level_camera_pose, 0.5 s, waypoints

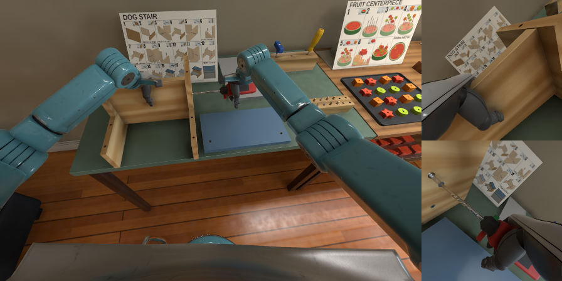R 86 472 507, 0 99 -16, -12 16 98, 5, tips 7 18 125, 20 42 107, 5 34 97. L -218 433 478, 0 100 3, 12 3 -99, 11, tips 15 -23 123, 21 -49 125, 5 -50 125. Base. Camera 1367, 0 83 56, 100 0 0
R522618377500599484488516598005t500500500i500500500m500500500 L445608369500600503512503401011t500500500i500500500m500500500 B500500500

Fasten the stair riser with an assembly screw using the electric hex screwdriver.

R519618376502598482487518598000t504527497i499491494m500494494 L446611369500600501511501401000t506455479i497529481m500515491
